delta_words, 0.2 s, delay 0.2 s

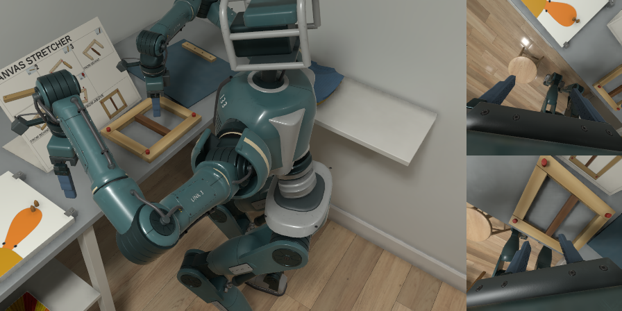R -180 839 1042, 0 100 0, -19 0 98, 56. L -281 700 641, 0 100 0, 6 0 100, 110. Base. Camera 1772, 4 70 71, 100 -6 0

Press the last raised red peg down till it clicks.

R right 26 up 23 away 103 tipaway 0 open 54 L right 0 B500500500
